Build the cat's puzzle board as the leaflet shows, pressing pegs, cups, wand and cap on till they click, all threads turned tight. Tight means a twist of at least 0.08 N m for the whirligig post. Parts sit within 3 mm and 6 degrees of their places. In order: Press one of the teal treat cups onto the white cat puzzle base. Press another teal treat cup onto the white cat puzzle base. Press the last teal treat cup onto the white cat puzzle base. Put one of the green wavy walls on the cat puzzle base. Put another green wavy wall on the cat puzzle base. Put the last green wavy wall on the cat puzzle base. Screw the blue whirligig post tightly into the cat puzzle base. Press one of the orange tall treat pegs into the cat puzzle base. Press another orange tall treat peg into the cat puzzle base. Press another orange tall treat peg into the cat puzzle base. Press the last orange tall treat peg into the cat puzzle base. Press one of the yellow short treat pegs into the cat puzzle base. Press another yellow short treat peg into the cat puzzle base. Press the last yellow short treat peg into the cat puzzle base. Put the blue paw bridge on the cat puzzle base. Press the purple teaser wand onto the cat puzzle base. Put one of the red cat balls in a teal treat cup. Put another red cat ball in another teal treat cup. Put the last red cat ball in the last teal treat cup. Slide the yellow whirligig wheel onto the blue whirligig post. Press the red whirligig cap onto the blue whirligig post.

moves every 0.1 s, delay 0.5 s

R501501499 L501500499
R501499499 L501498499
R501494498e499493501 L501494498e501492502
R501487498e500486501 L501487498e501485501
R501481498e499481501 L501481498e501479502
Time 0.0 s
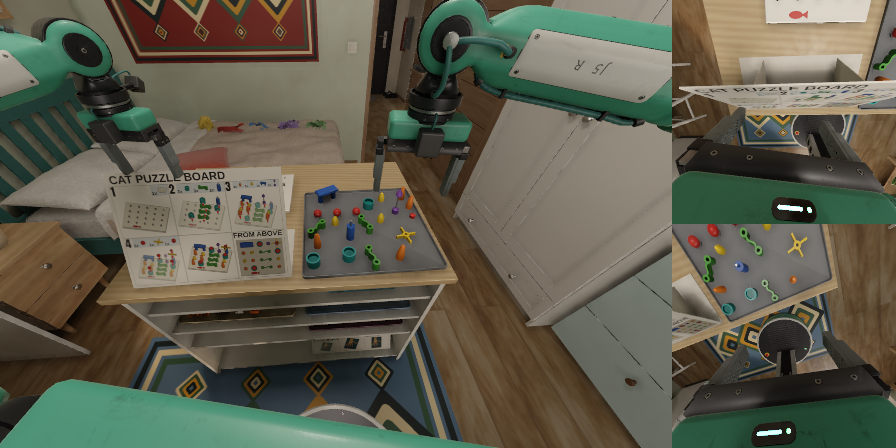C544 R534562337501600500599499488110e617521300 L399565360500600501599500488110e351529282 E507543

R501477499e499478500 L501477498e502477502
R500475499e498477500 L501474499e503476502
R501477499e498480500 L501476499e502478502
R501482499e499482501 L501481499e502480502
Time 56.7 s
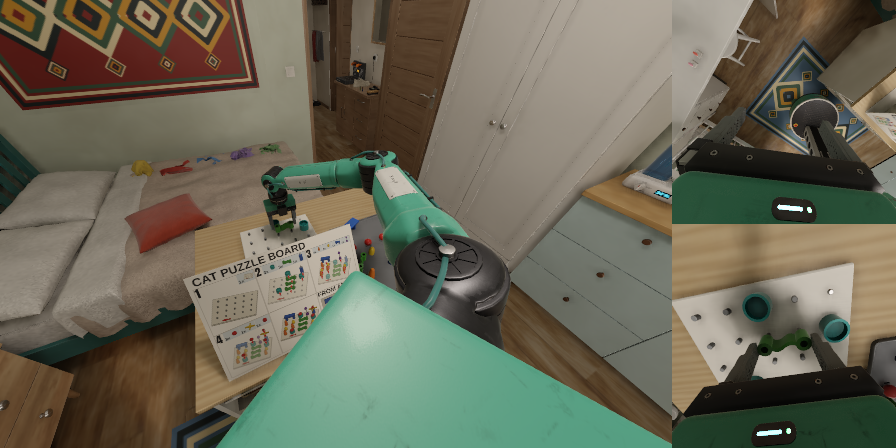C543 R447660418500600500591500542077e529579382 L338565203499600500557500582110e384529124 E445543

hold
hold
hold
R501503500
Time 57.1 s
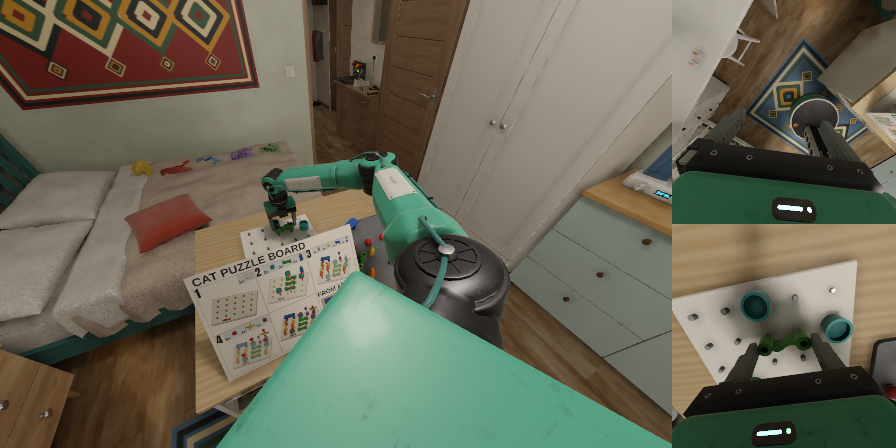C543 R447661418500600500591500542077e529579382 L338565203499600500557500582110e384529124 E445543

R500505500
R500506499
R501506499
R501506499
R501506499
R501506499
R501506499
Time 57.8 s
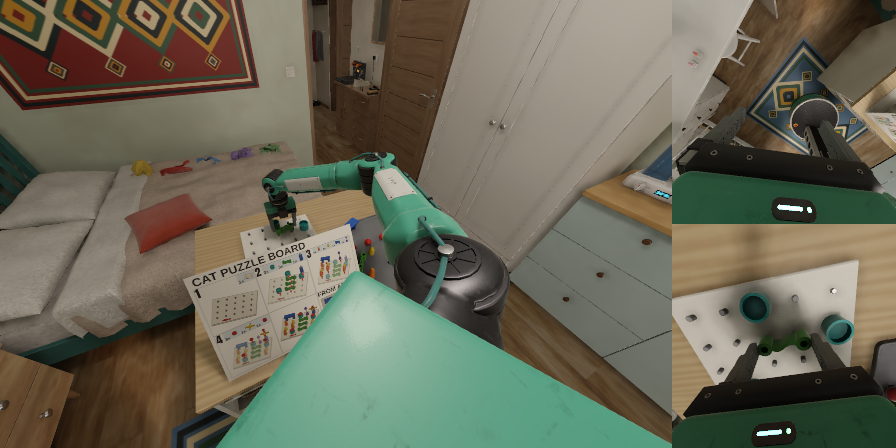C543 R447663418500600500591500542077e528580382 L338565203499600500557500582110e384529124 E445543

R501504499
hold
hold
R501503499500500500512
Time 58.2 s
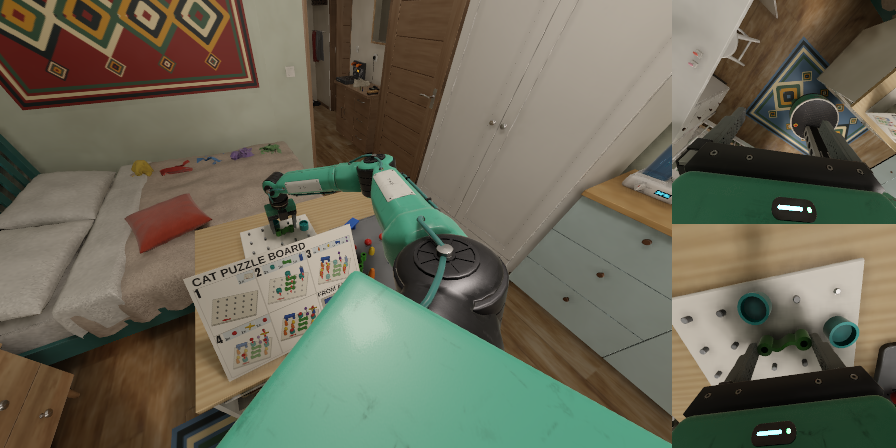C543 R447665418500600500591500542077e528581382 L338565203499600500557500582110e384529123 E445543

hold
hold
hold
R501498500
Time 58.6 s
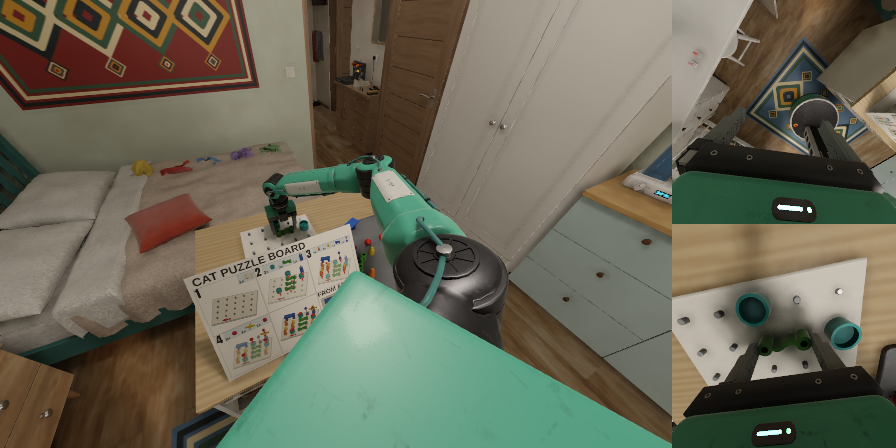C543 R447666418500600500591500542077e527581382 L338565203499600501557500582110e384529124 E445543

R501493500
R503488499500501500500
R513483497500503500500
R527481495500506501500
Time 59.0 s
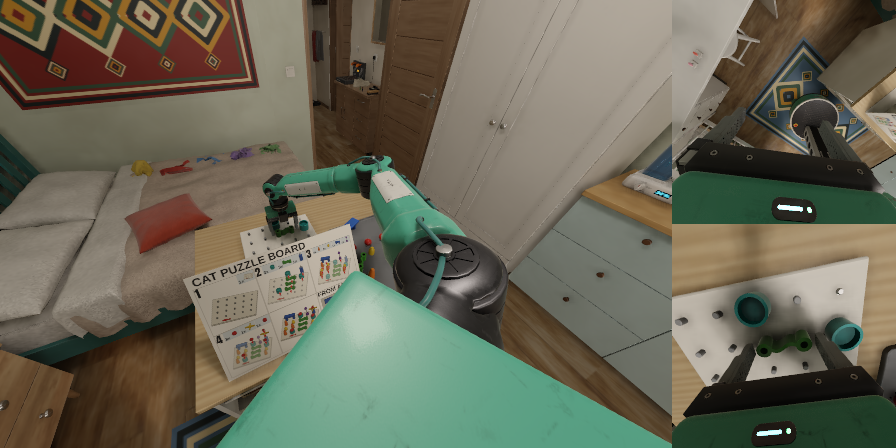C543 R447667418500600500591500542089e527581382 L338565203499600500557500582110e384529123 E445543

R543484493500512501500
R553489491499516500497
R558493490499519500500
R559495490499520500500
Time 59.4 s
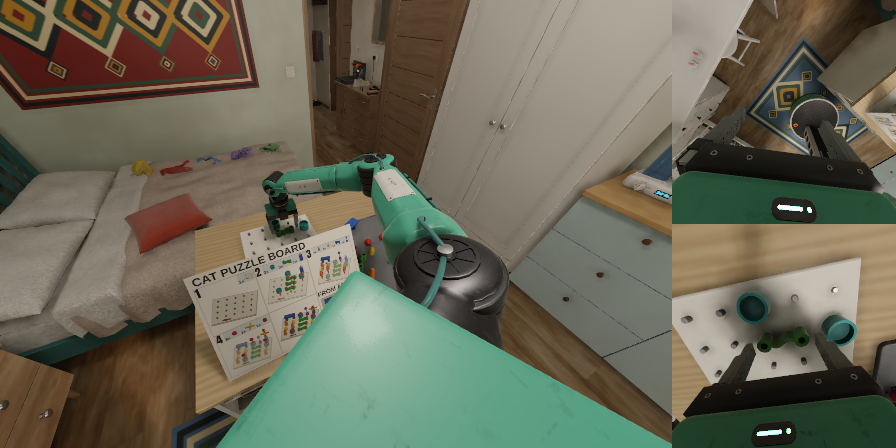C543 R449662417500600500591500541089e531579382 L338565203499600500557500582110e385529123 E445543

R559496490499521499500
R559498490499521499500
R559499490499520500500
R559500489500520500500
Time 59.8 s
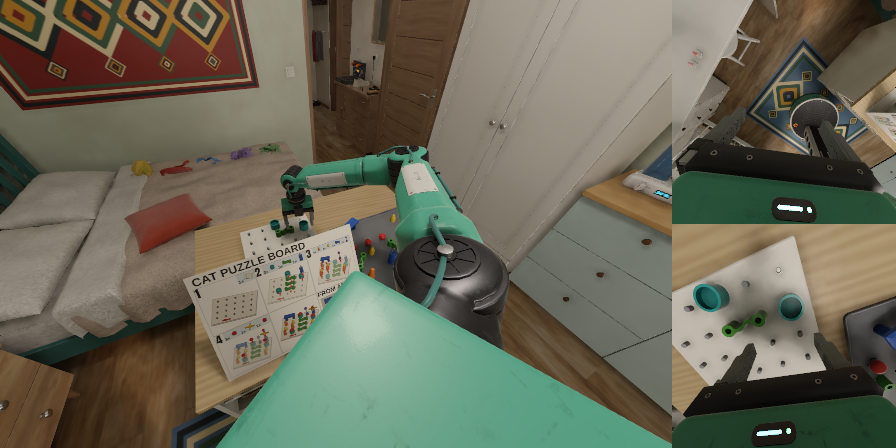C543 R470656414499600500598500519086e553573381 L338565203499600501557500582110e384529124 E445543

R559501489500520500500
R559502490499520500500
R559502490499520500500e537483474
R559503490500519500500e535484472
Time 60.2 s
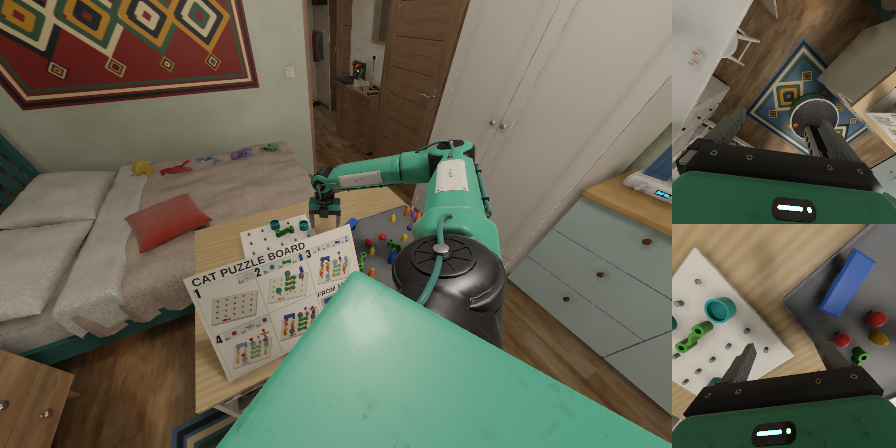C543 R496655410500600500599500487086e576567374 L337565203499600500557500582110e384529124 E445543

R558504490500518500500e531484472
R558506490500517500500e525484474
R556509490499514500500e521485476
R551510491500511500500e517487479
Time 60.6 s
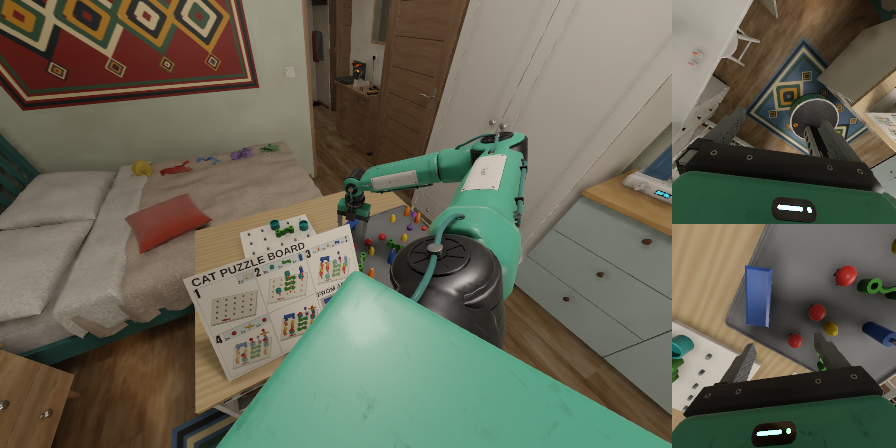C543 R522655405500600500590500457086e593558362 L337565203499600500557500582110e384529124 E445543

R539512494500506499500e511491486
R527513495500502499500e505496493
R513511497e502501498
R506507499500500500500e500501500
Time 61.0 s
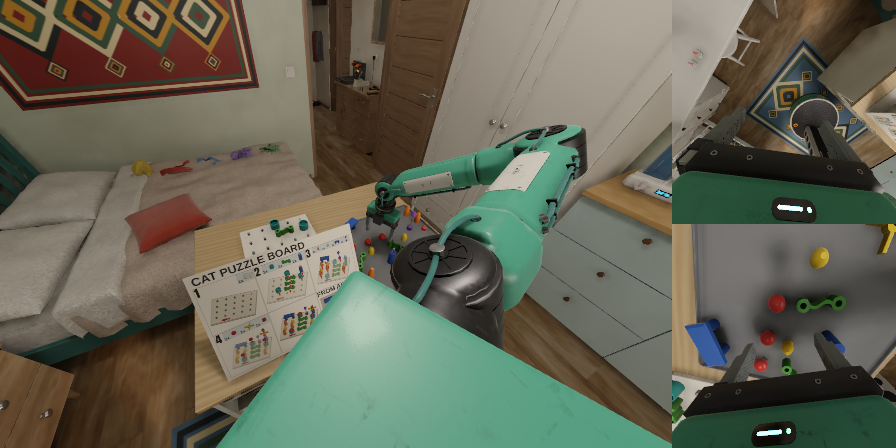C543 R547657401499600500577500436086e605550350 L337565204499600500557500582110e384529124 E445543

hold
hold
R500501499
hold
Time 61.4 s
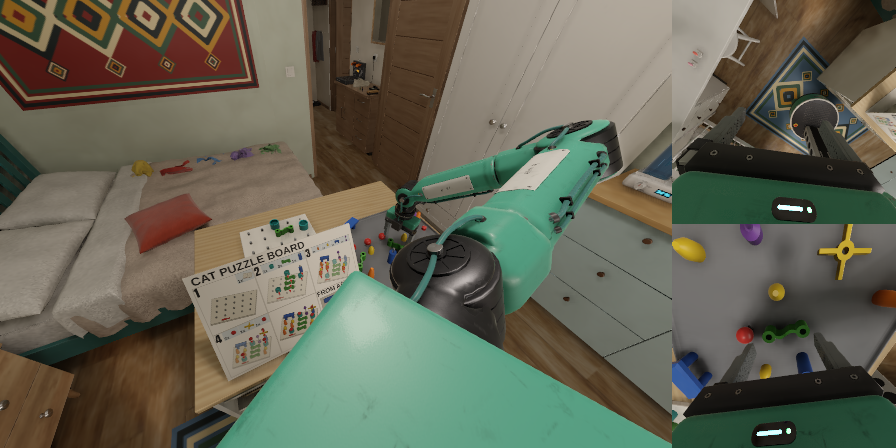C543 R560662399500600500573500431086e608549346 L337565204499600500557500582110e384529124 E445543

hold
R500506499
R500511500
R500515500
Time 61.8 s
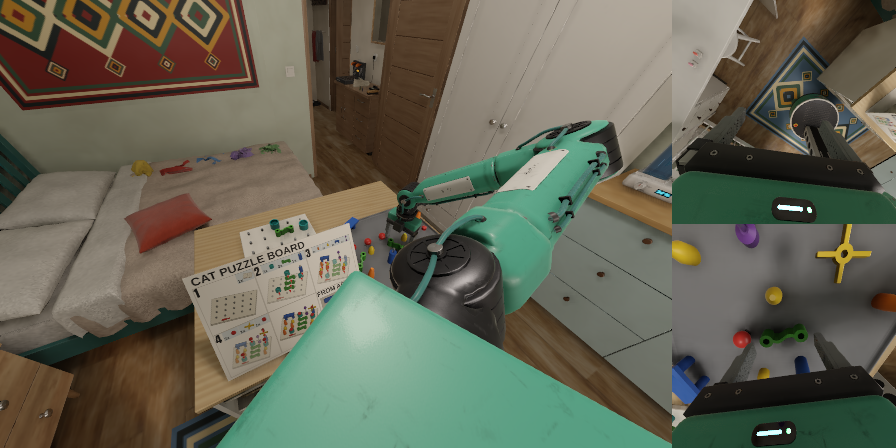C543 R560663399500600500573500432086e608548347 L337564204499600500557500582110e384529124 E445543

R501516500
R501512499
R500506499
hold
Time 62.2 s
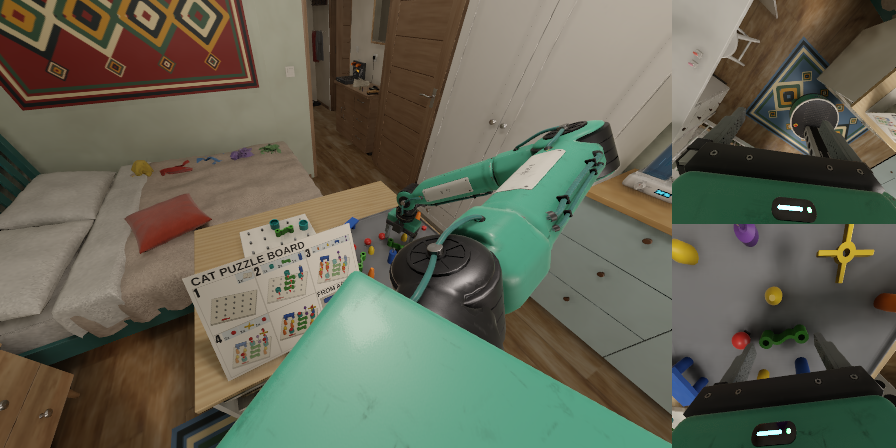C543 R560665399500600500573500432086e607549348 L337564204499600500557500582110e384529124 E445543

hold
R501501499500500500460
R501501499500500500460
R500500499500500500460
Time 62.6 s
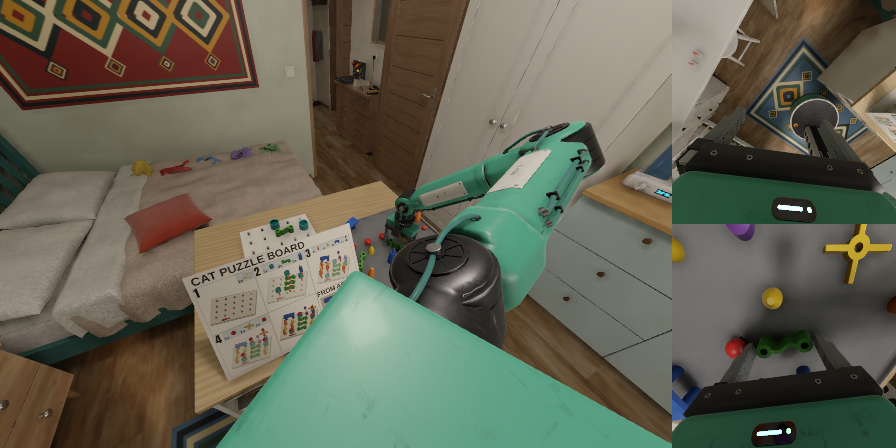C543 R560670399500600500573500432086e605551351 L337564204499600500557500582110e384529124 E445543

R500500499500500500490
R500500499500500500490
R501501499500500500490
hold
hold
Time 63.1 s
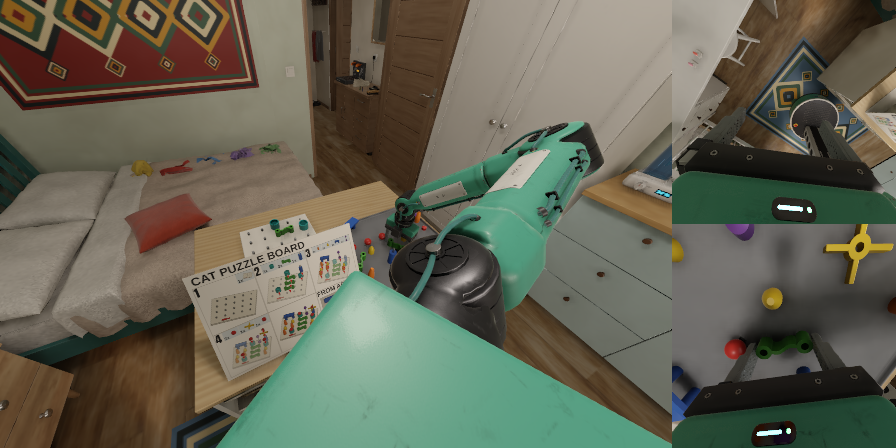C543 R560670399500600500573500432077e605551351 L337564204499600500557500582110e384529124 E445543

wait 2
R500494499
R500486499
R496479499500499500500
R489475499500497500500
R473477501500492500500e501504500
R457482502500486500500
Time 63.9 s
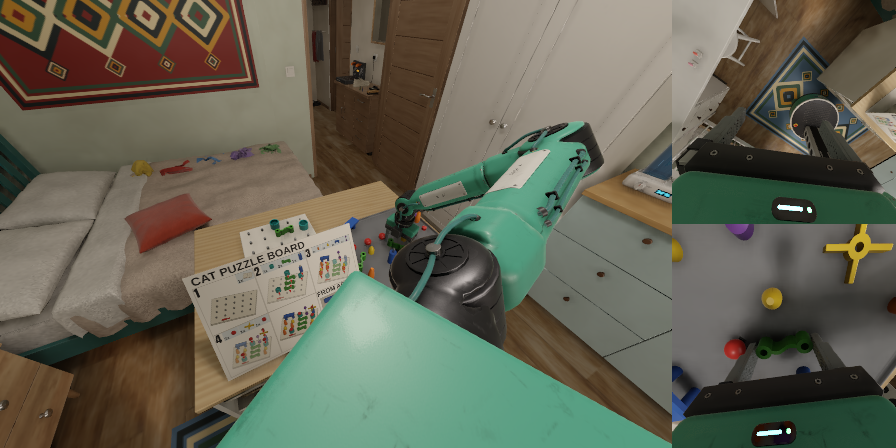C543 R560669399500600500573500432077e605550350 L337564204499600500557500582110e384529124 E445543

R447487502500482500500
R444492502500480500500
R442494502500479500500
R442495502501479501500
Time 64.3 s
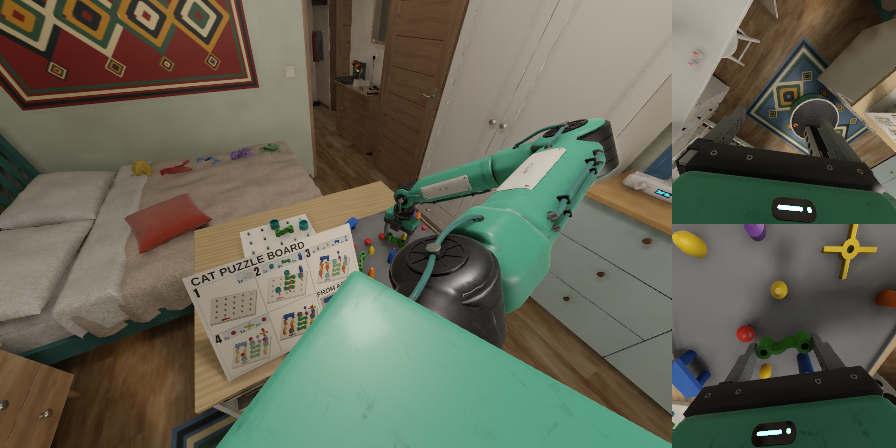C543 R554659400500600500577500436077e607549348 L337565204499600500557500582110e383529124 E445543

R442496502501478501500
R443498502500478500500
R442499502500479500500
R442500502501479501500
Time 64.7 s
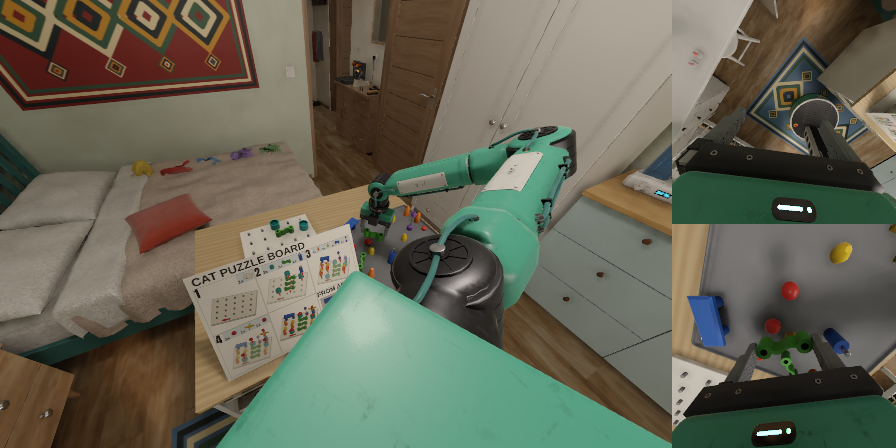C543 R530655401501600500592499462077e598555358 L337565204499600500557500582110e384529124 E445543

R442501502501480501500
R442502502500480500500e451515521
R442503502500481500500e448511519
R442504502501482500500e448513515
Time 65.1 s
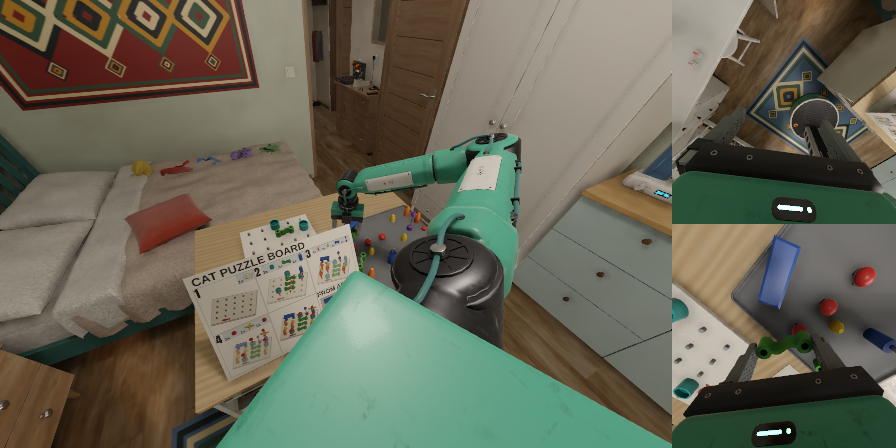C543 R504654403500600500600500494077e583564370 L337565204499600500557500582110e384529124 E445543

R446507502501485500500e450513511
R451510501501488501500
R462512501501493501500
R476513500
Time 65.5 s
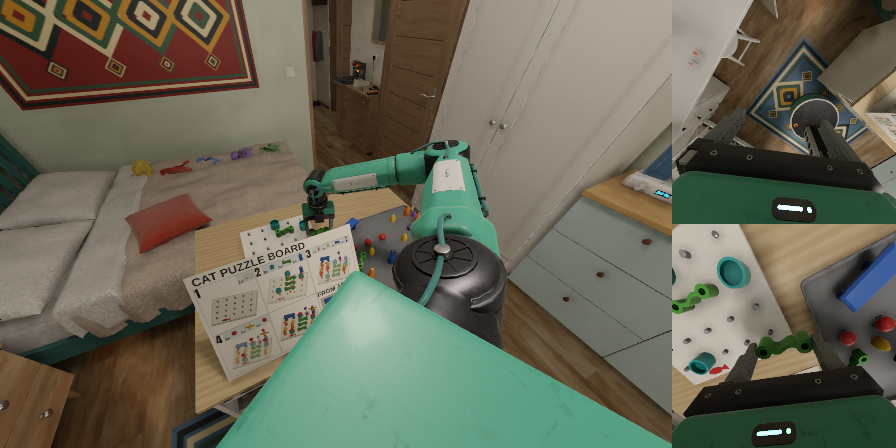C543 R478655404500600499597500525077e562570379 L337565203499600500557500582110e384529124 E445543

R488510500
R497507500
hold
hold
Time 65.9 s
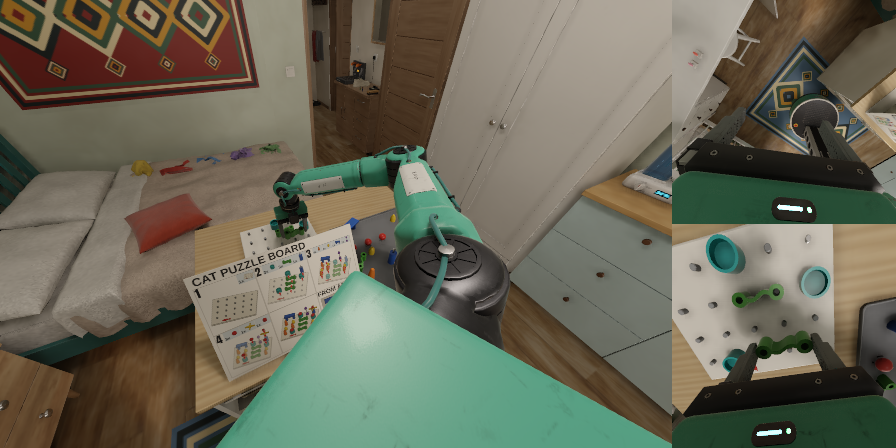C543 R456658405500600500591500542077e542576382 L338565203499600500557500582110e385529124 E445543

hold
R500504500
R500508500
R501507499
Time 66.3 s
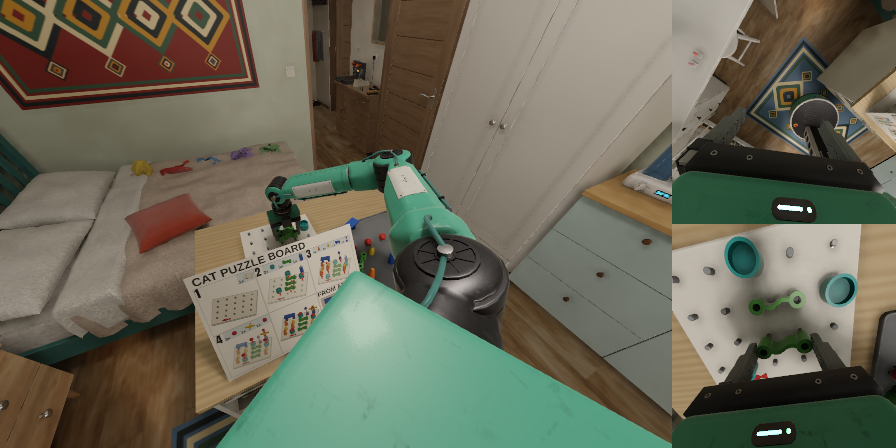C543 R453662405500600501591500542077e538578382 L338565203499600500557500582110e384529124 E445543

R501503499
hold
R501501500
hold
hold
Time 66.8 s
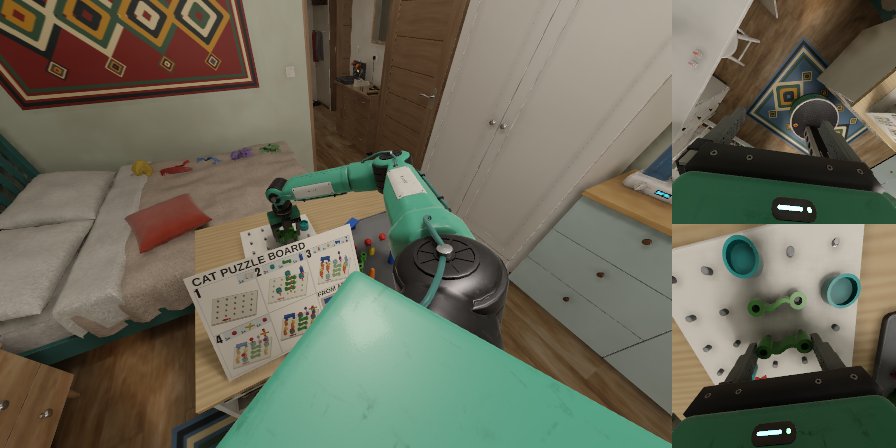C543 R453664405500600500591500542077e538578382 L338565203499600500557500582110e384529124 E445543

R501501499
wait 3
R501501499
R501503499
R501504500
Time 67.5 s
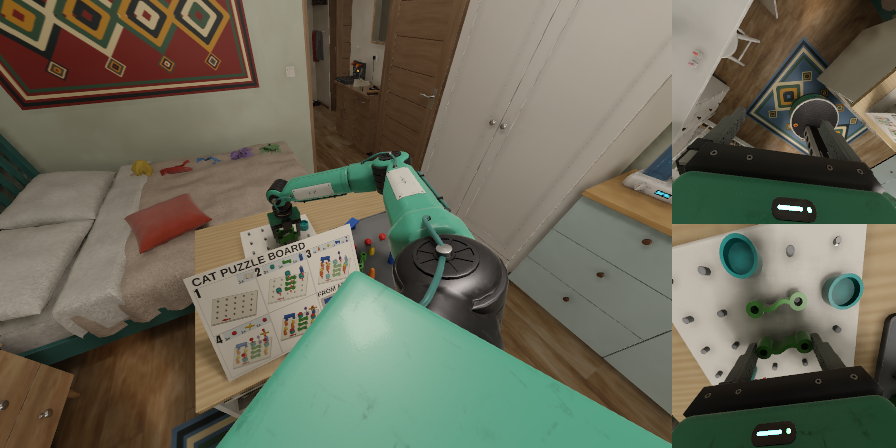C543 R453664405500600501591500542077e538579382 L338565203499600500557500582110e384529124 E445543

R501504500
R501505499
R501505499
R501506499
R501507499
hold
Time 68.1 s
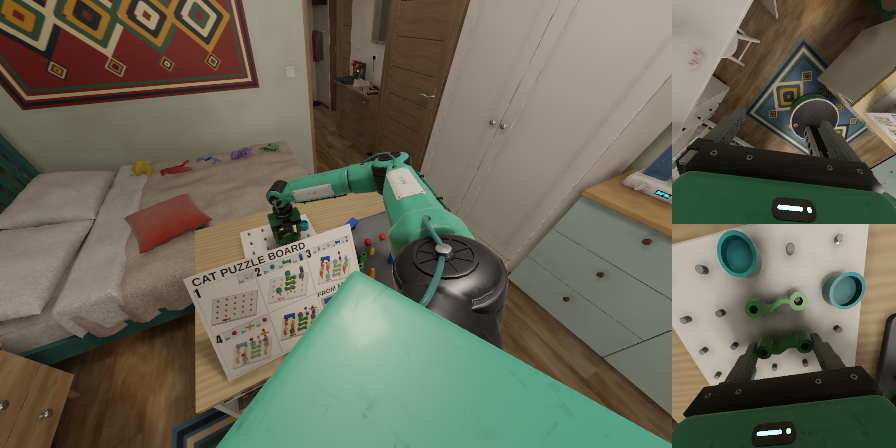C543 R453665405500600501591500542077e537579382 L338565203499600500557500582110e384529124 E445543

hold
R501503499499500500500
hold
hold
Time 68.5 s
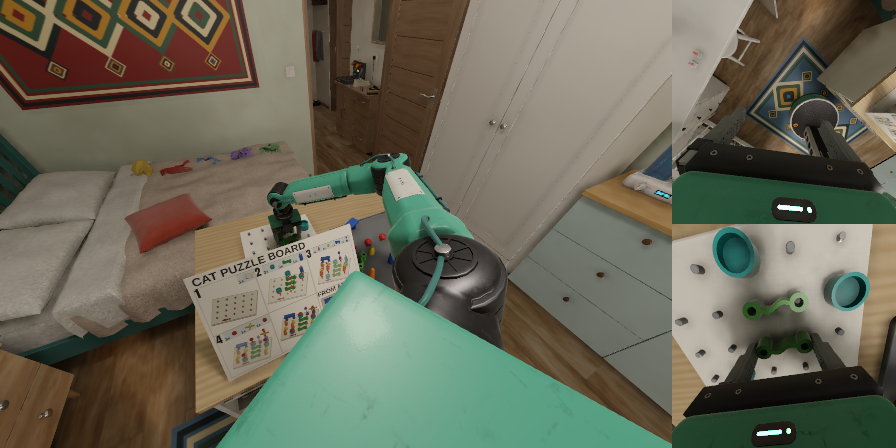C543 R453668405500600501591500542077e537580382 L338565203499600500557500582110e384529124 E445543

R501503499500500500512
hold
hold
hold
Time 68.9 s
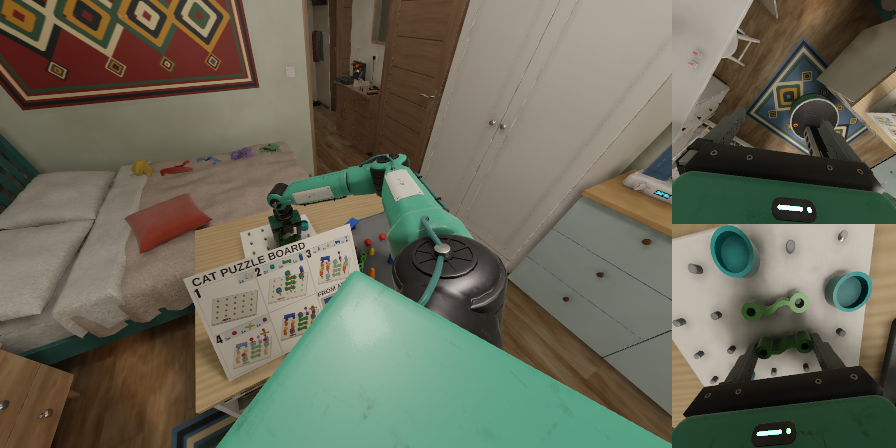C543 R453668406500600500591500542077e537580382 L338565203499600501557500582110e384529124 E445543

R501498499
R501492499
R501485500
R502476501
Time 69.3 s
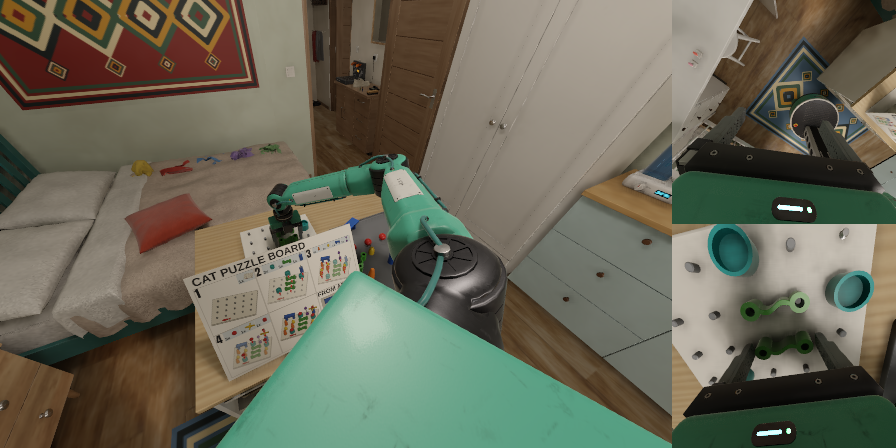C543 R453669405500600500591500542089e536580382 L337565203499600500557500582110e384529124 E445543

R507470501500502500500
R522474503500512500500
R537481504500523500500
R545488502499529500500
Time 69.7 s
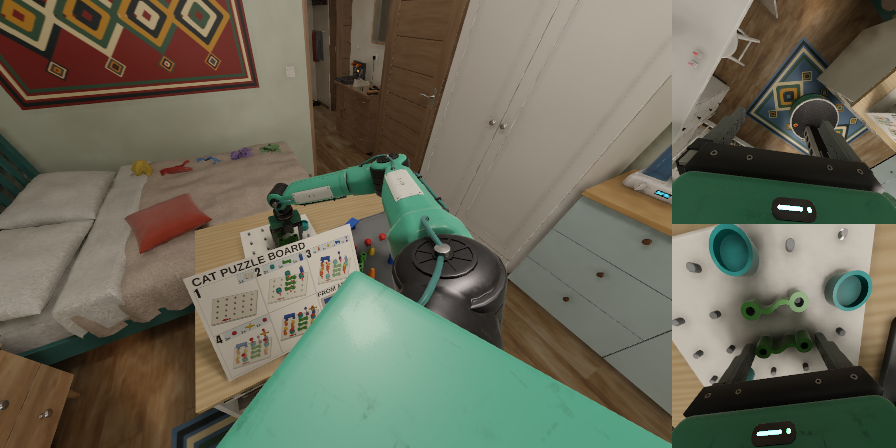C543 R453666405500600500591500542089e538579382 L338565203499600500557500582110e384529124 E445543

R547494499499532500503
R545497495499533500500
R544498493500533500500
R543499492500533500500
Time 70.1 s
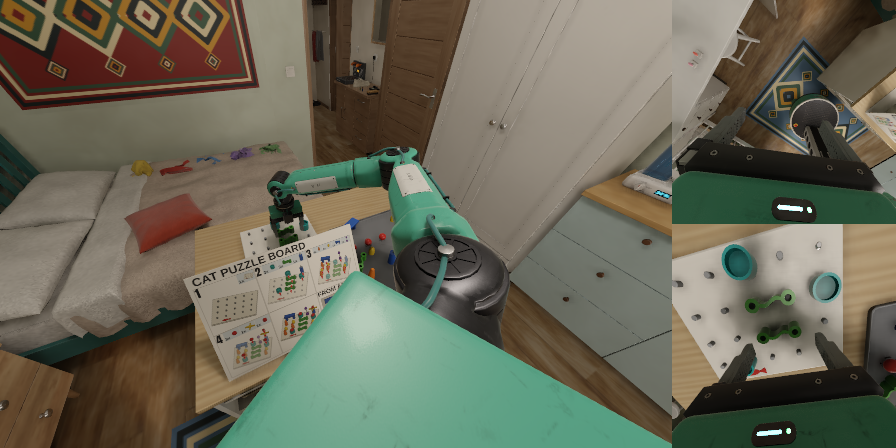C543 R460655406500600501595500530089e548574382 L338565203499600501557500582110e385529124 E445543

R542500490499533500500
R541500488499533500500
R540500487499533500500
R538501486499533500500
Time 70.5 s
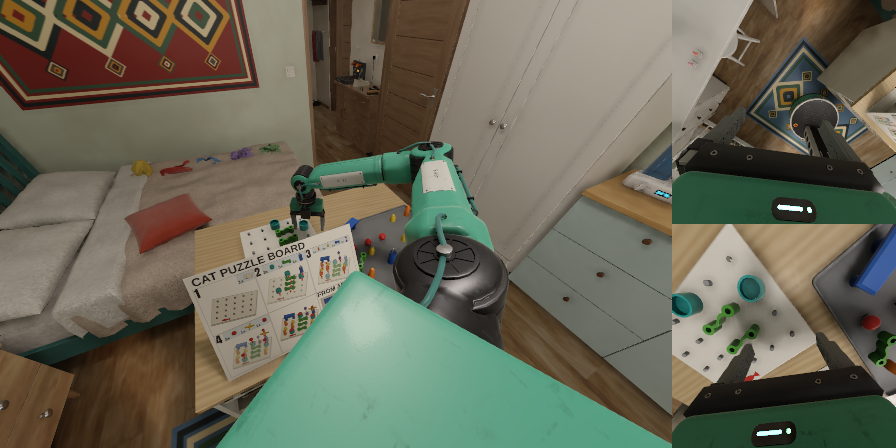C543 R479652405500600500598500481092e566569377 L337565203499600500557500582110e384529124 E445543

R536502484500533500500
R534502483500533500500
R532503482499533500500
R530504481499533500500e520491484
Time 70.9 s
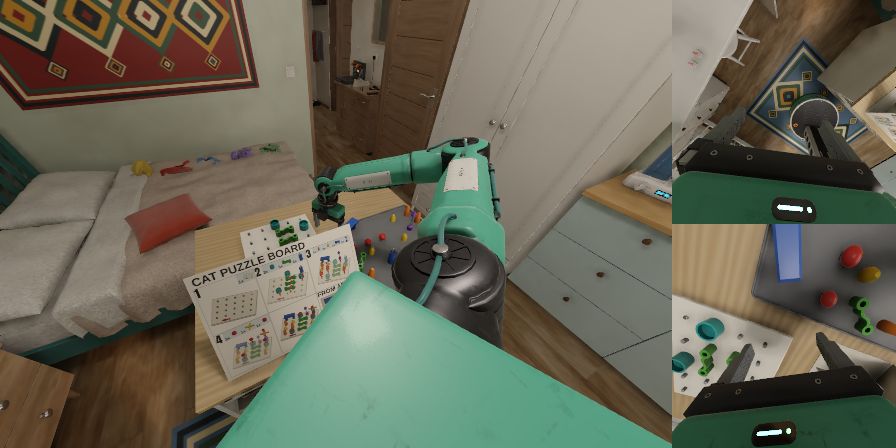C543 R497651401500600500576500436092e582564370 L337565203499600500557500582110e384529124 E445543

R527506480499533500500e519493484
R522509478499533500500e514493487
R516512477499531500500e509496491
R507518480500521500500e501499499
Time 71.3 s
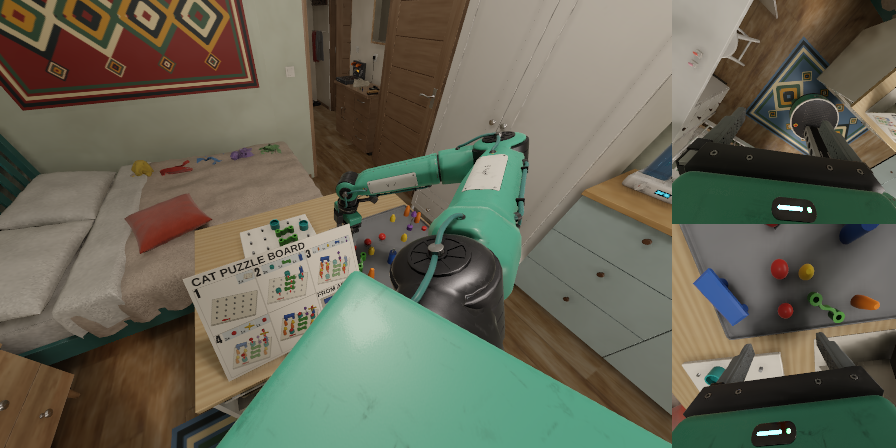C543 R513652394499600501535501406092e593558363 L337565203499600500557500582110e384529124 E445543

R499522486500510500500e493502507
R498519492e491506508
R499511497500501500500
hold
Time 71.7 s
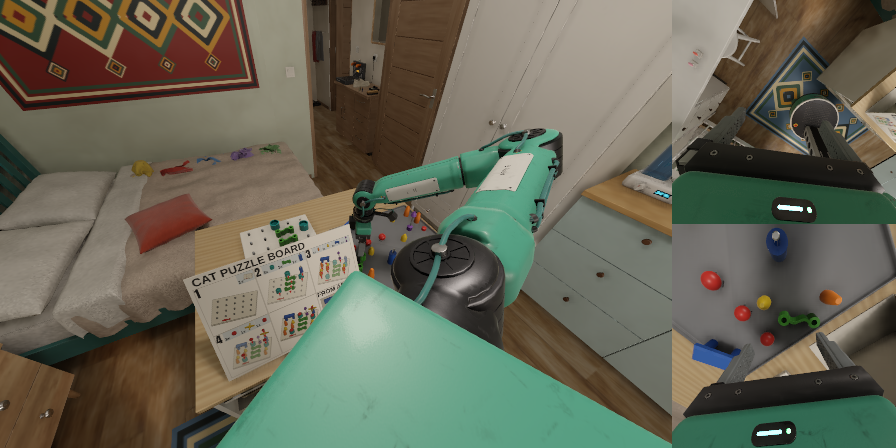C543 R523655385500600500485500401092e600555357 L337565204499600500557500582110e384529124 E445543

R501501499
R501501499
hold
hold
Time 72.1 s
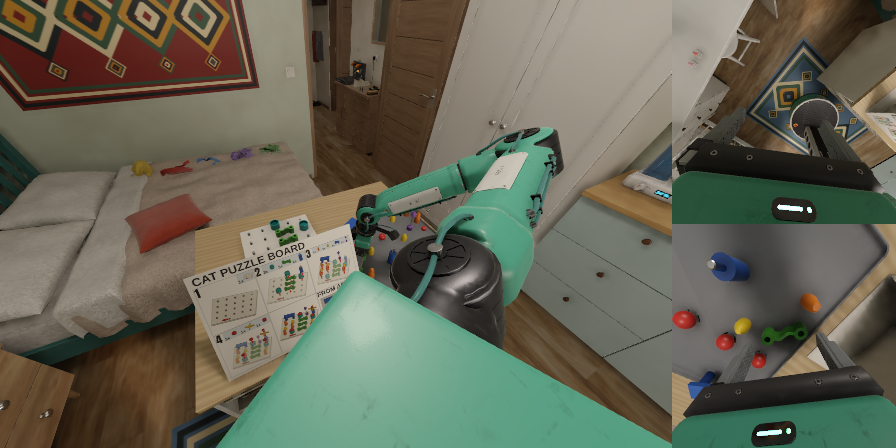C543 R524663380500600500471500404092e598556359 L337565204499600500557500582110e384529124 E445543

hold
hold
hold
hold
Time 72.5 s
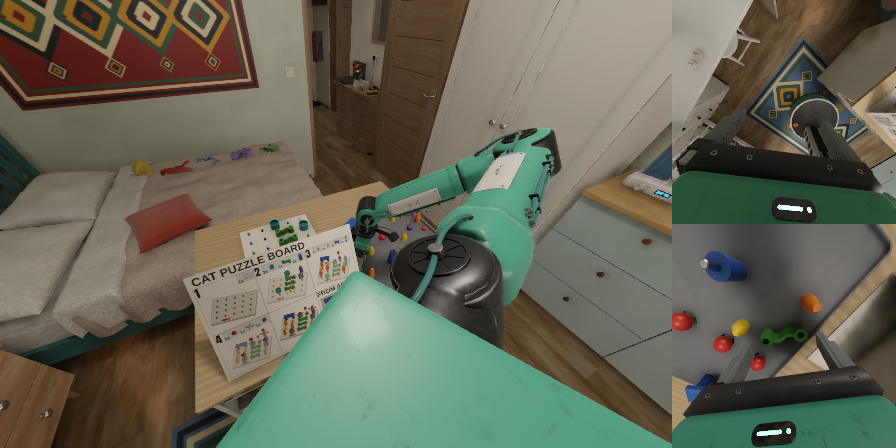C543 R524663380500600500470500405092e597556359 L337565204499600501557500582110e384529124 E445543

R501505500
R501510500
R501512500
R501512500500499500500
R501509499
R501505499
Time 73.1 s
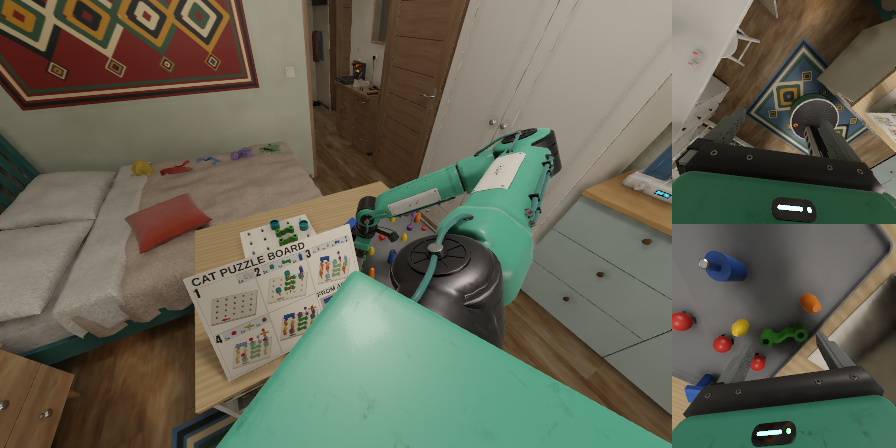C543 R524664380500600500470500405092e597556359 L337565204499600500557500582110e384529124 E445543

hold
hold
R500500499500500500460
R500500499500500500460
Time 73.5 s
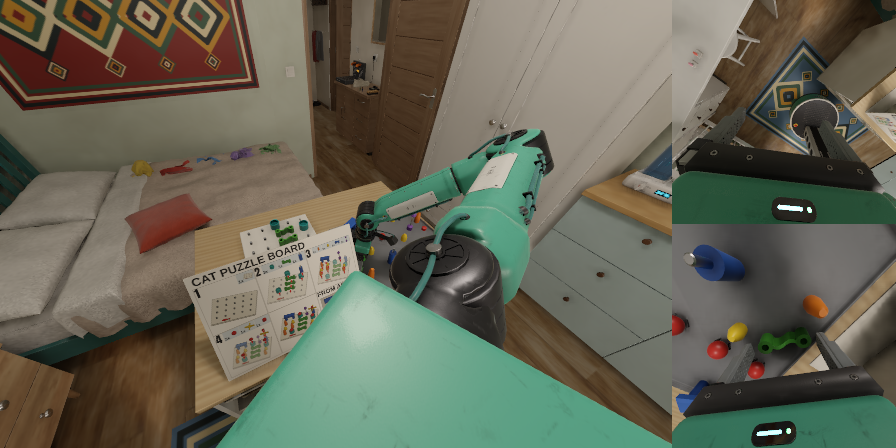C543 R524669380500600500471500404092e595557361 L337565204499600500557500582110e384529124 E445543

R501501500500500500460
R501501500500500500490
R501501500500500500490
R501501499500500500490
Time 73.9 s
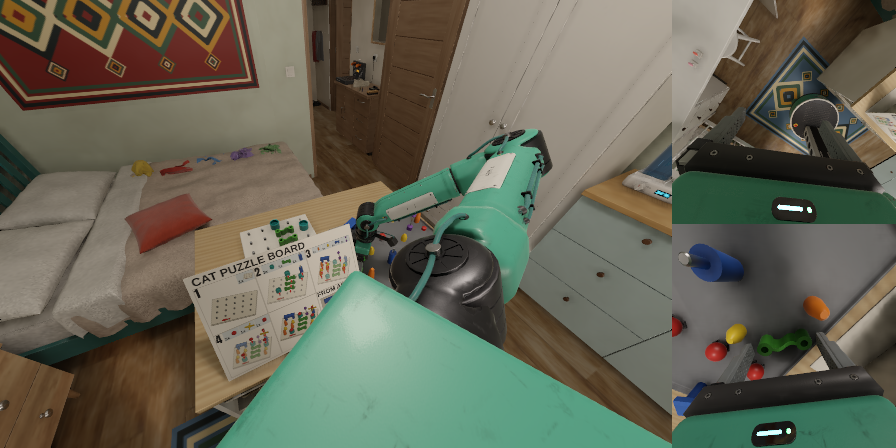C543 R524669380500600500471500404084e595557361 L337565204499600500557500582110e384529124 E445543

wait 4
R500494499
R500485500
R498474505501496500500
R495468509501490500500
R491474515500480500500
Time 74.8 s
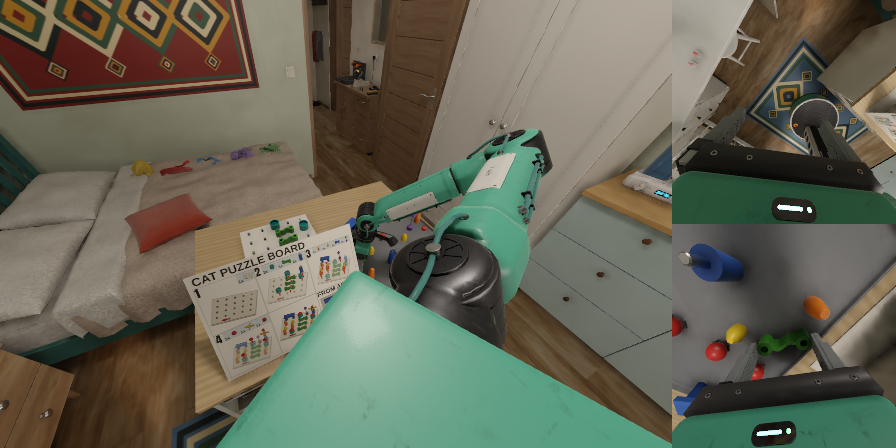C543 R524669380500600500471500404077e595557361 L337565204499600500557500582110e384529124 E445543

R487483520500470500500
R485490521500467500500
R484494519501467500500
R483496516501466500500
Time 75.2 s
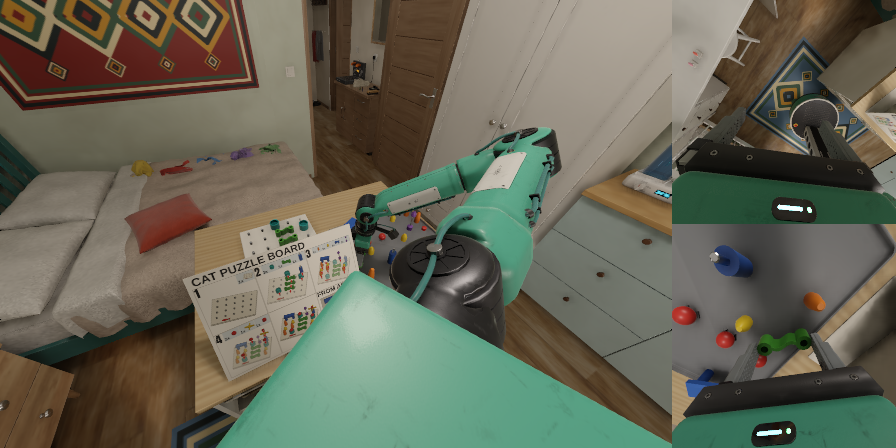C543 R523658382500600501478500402077e598555358 L337565204499600500557500582110e384529124 E445543

R483497514501466500500
R481498512501467500500
R479499511500467500500
R478499509500467500500
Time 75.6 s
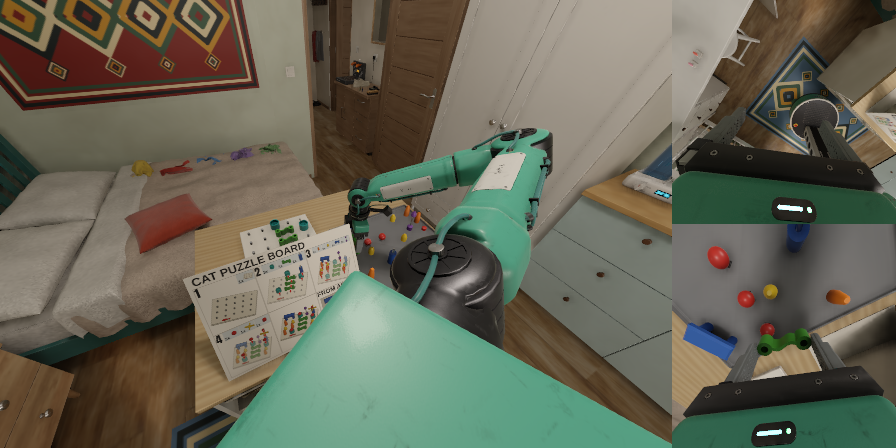C543 R516653391500600500526500403077e594557361 L337565204499600500557500582110e384529124 E445543

R476500508501467500500
R474500506501467500500
R472500504501467500500
R468501502501467500500e472508515
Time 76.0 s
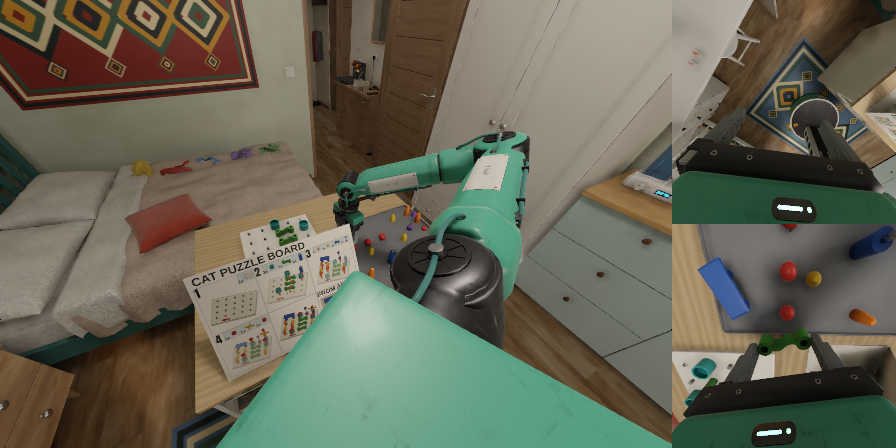C543 R508651397500600500570500429077e588561367 L337565204499600500557500582110e384529124 E445543

R465502499500467500500
R460502496500468501500
R456506492500469500500
R451508488501472500500
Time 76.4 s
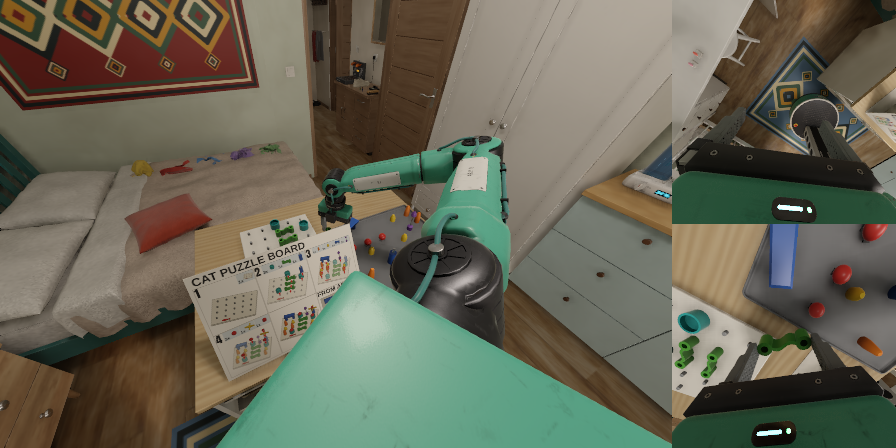C543 R496651401500600500596500472077e579565372 L337565203499600500557500582110e384529124 E445543

R449510484501477501500
R459512485501487501500
R472514488
R486512493500500500500
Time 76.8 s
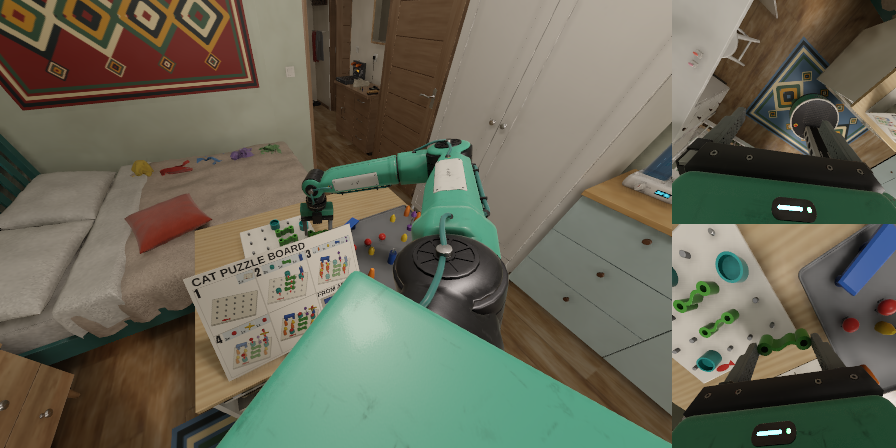C543 R478653399500600500598500521077e564570378 L337565203499600500557500582110e384529124 E445543

R495508497
R500504499
hold
hold
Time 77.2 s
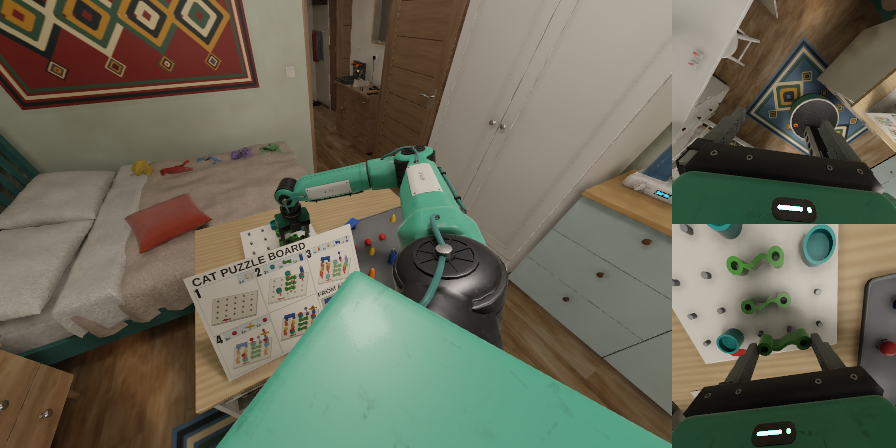C543 R460658394500600501591500542077e549576382 L338565203499600500557500582110e385529124 E445543

hold
R501502499500499500500
R501504499
R501505499500499500500
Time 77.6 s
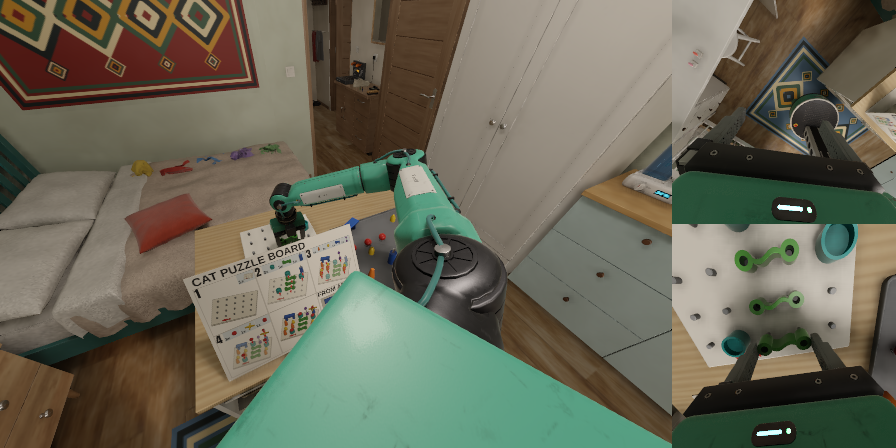C543 R459660393500600500591500542077e546577382 L338565203499600501557500582110e384529124 E445543

hold
R500502499
hold
R501501499
hold
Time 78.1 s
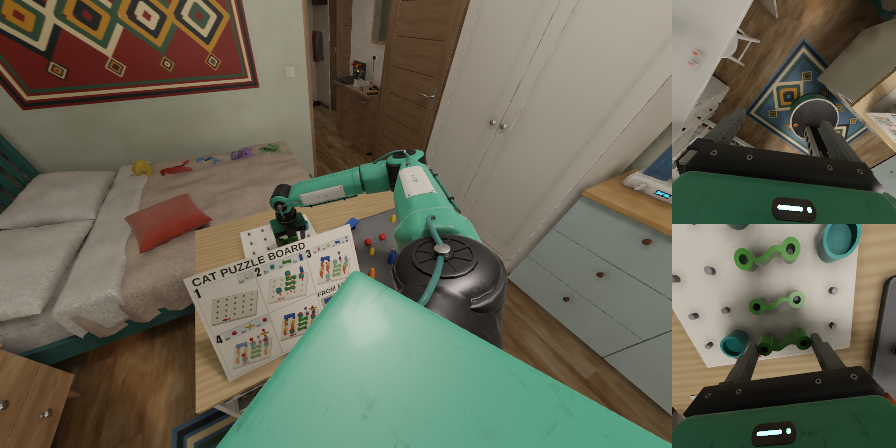C543 R459661393500600500590500543077e546577382 L337565203499600500557500582110e384529124 E445543

hold
R501502500
R501504500
R501505500500501500500
R501506499
R501506499
